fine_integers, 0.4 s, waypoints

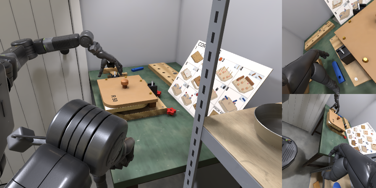R 361 -246 144, 0 0 -100, 34 94 0, 35, tips 15 12 124, 15 81 125, 6 43 75, -10 40 67, -21 39 59. L 480 493 69, 0 -1 -100, -100 -2 0, 96, tips 15 12 123, 24 -106 124, 6 -106 126, -10 -40 66, -21 -39 60. Base. Camera 342 -542 492, 26 84 -47, 96 -29 1
36085,-24643,14445,5354,30906,-7,3489,1463,1246,12428,1497,8123,12527,590,4348,7453,-979,4023,6658,-2136,3855,5939,47996,49275,6879,22406,-21896,64,9600,1465,1235,12260,2391,-10637,12407,599,-10622,12551,-982,-3993,6589,-2127,-3880,5956,0,0,0

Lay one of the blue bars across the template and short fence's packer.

36091,-24648,14444,5356,30914,14,3466,1477,1242,12425,1501,8124,12525,588,4349,7463,-984,4064,6639,-2080,3786,5945,47997,49276,4605,22392,-21941,56,9600,1467,1249,12351,2385,-10635,12412,595,-10640,12549,-987,-3984,6581,-2102,-3883,5968,0,-5,-4
